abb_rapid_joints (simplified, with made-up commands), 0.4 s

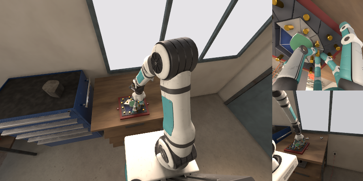R joints -12 25 126 -2 28 121, 471 80 51, 2 -2 -100, -30 -95 1, 14, tips 0 -15 146, 92 -30 144, 10 13 147, -9 12 146, -98 -32 142. Torso joints 725. Base. Camera 16 176 804, 61 -10 -79, -16 -99 0
MoveAbsJ [-11.6,24.6,126.2,-2.1,28.4,121.1], v10, fine, tool0;
g_MoveTo 14.5;
Set_thumb [0.0,-14.9,145.7];
Set_index [91.9,-29.8,143.6];
Set_middle [9.6,12.6,146.6];
Set_ring [-8.6,12.3,146.4];
Set_little [-97.7,-31.5,141.5];
Set_torso [724.6];
Set_base [0.0,0.0,0.0];

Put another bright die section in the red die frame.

MoveAbsJ [-11.5,22.9,125.7,-2.0,30.7,119.8], v40, fine, tool0;
g_MoveTo 15.5;
Set_thumb [0.0,-15.5,146.0];
Set_index [101.1,-33.2,138.4];
Set_middle [10.1,13.4,146.8];
Set_ring [-9.1,12.7,146.5];
Set_little [-102.3,-33.3,137.8];
Set_base [0.0,0.1,0.0];
